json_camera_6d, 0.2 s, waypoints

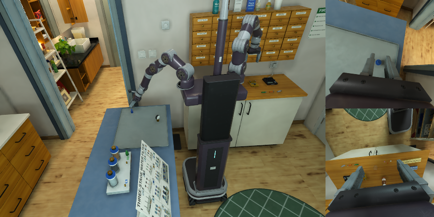R 748 -398 1629, 6 81 59, -99 11 -4, 94. L -298 -35 1799, -58 70 42, -12 -58 81, 30. Base. Camera 1111, -6 -81 -59
{"right": {"position": [0.748, -0.398, 1.629], "rotation": [0.095, 0.581, -0.808, -0.993, 0.107, -0.040], "gripper": 0.094}, "left": {"position": [-0.298, -0.035, 1.799], "rotation": [-0.808, -0.417, -0.416, -0.118, -0.577, 0.808], "gripper": 0.030}, "base": [0.000, 0.000, 0.000]}

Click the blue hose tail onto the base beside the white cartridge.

{"right": {"position": [0.749, -0.398, 1.629], "rotation": [0.095, 0.581, -0.808, -0.994, 0.106, -0.041], "gripper": 0.094}, "left": {"position": [-0.299, -0.024, 1.810], "rotation": [-0.811, -0.411, -0.417, -0.118, -0.582, 0.804], "gripper": 0.030}, "base": [0.000, 0.000, 0.000]}
